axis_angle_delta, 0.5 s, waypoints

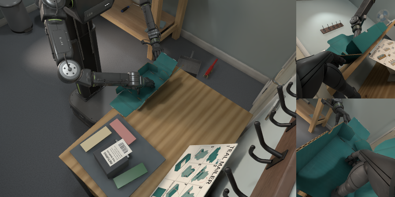R 477 -38 834, 0 2 -100, 9 100 2, 75, tips 13 -4 104, 18 83 105, 3 83 105, -10 83 102, -24 83 88. L 389 189 814, 55 -46 -70, -53 45 -72, 81, tips 13 8 104, 17 -87 105, 4 -86 106, -11 -88 102, -23 -87 86. Base. Camera 928 -659 1868, -31 47 -83, 77 64 7

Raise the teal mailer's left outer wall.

right position: -0.2 -0.2 -1.0; rotation: -0.87 0.50 -0.04 1.2; gripper: 6.0; thumb: 0.2 0.3 0.0; index: 0.0 0.0 0.0; middle: 0.0 -0.8 0.2; ring: 0.0 0.0 0.0; little: 0.1 0.0 0.0
left position: 2.8 -3.4 5.2; rotation: 0.35 -0.16 -0.92 15.6; gripper: 0.3; thumb: 0.2 -5.5 -0.8; index: 0.0 3.3 -0.1; middle: 0.0 2.0 -0.2; ring: 0.0 0.8 0.0; little: 0.0 0.6 0.4
base: 0.0 0.0 0.0
